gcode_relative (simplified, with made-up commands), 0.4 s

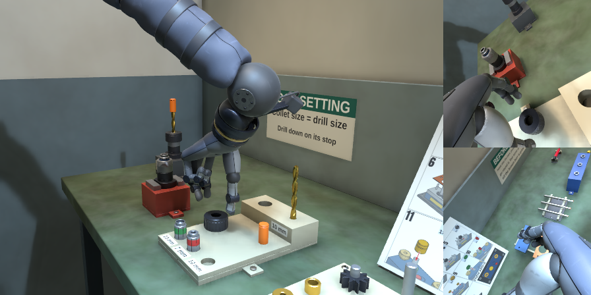R 470 -227 1219, 65 38 -66, 18 -92 -35, 96, tips 15 -12 123, 21 106 124, 4 106 125, -13 107 122, -28 104 102. L 506 363 929, 0 0 -100, 5 -100 0, 64, tips 15 -7 124, 24 -86 125, 6 -86 126, -10 -40 66, -22 -39 59. Camera 172 -139 1169, 55 80 -24, 82 -57 1

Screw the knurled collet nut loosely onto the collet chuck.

T2 G91 G1 X1.3 Y0.3 Z-4.9 A0.0 B0.0 C-0.5 S55.0
T2 M100 (thumb) -0.1 -4.4 0.0
T2 M100 (index) -0.8 5.8 -0.3
T2 M100 (middle) 0.1 4.9 0.1
